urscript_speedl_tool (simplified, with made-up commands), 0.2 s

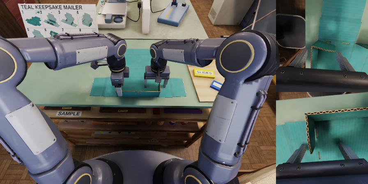R 91 562 447, 0 100 0, -100 0 0, 90. L -83 506 395, 0 100 0, 0 0 100, 79. Base. Head 0 54. Camera 577, 0 81 58, 100 0 0

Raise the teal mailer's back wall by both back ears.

right: speedl(in_tool([0.000, 0.000, 0.000, 0.00, 0.00, 0.00]), a=5)
right: rq_move(46)
left: speedl(in_tool([0.085, 0.047, -0.113, 0.00, 0.00, -0.21]), a=5)
left: rq_move(83)
set_base([0.000, 0.000, 0.00])
set_head([0.00, 0.00])
